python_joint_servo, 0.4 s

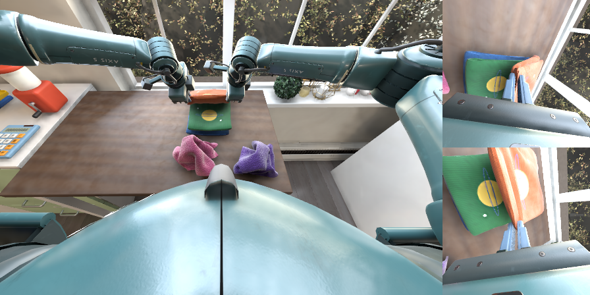R joints 92 22 -95 90 -114 67 -19, 579 -28 901, 49 15 -86, 87 1 50, 7. L joints 108 31 -117 97 -104 56 163, 574 125 899, 49 -6 -87, 87 1 49, 7. Torso joints 320. Base. Head 0 54. Camera 102 0 1238, 58 0 -81, 0 -100 0
right.servo_j([1.597, 0.388, -1.654, 1.570, -1.990, 1.177, -0.330])
right.gripper.move(0.007)
left.servo_j([1.891, 0.546, -2.049, 1.700, -1.822, 0.977, 2.843])
left.gripper.move(0.007)
torso.move(0.320)
base.move(0.000, 0.000, 0.000)
head.move(0.001, 0.950)

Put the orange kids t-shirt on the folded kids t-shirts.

right.servo_j([1.557, 0.414, -1.672, 1.650, -2.003, 1.185, -0.271])
right.gripper.move(0.008)
left.servo_j([1.861, 0.563, -2.069, 1.778, -1.849, 0.982, 2.907])
left.gripper.move(0.006)
